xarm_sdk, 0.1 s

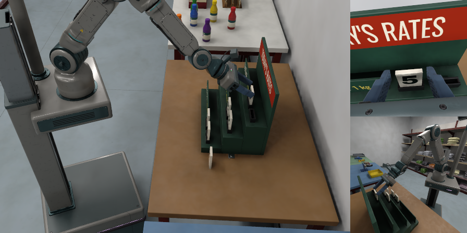R 643 -352 225, 77 -33 -55, -40 -92 -1, 60. Base. Camera 38 -1204 1017, 26 69 -68, 94 -35 0
arm.set_servo_cartesian([642.7, -351.9, 224.7, -179.4, -56.4, -23.9])
arm.set_gripper_position(460)
base.move(0.0, 0.0, 0.0)

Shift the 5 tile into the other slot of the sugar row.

arm.set_servo_cartesian([655.5, -358.0, 205.2, -179.7, -57.1, -23.6])
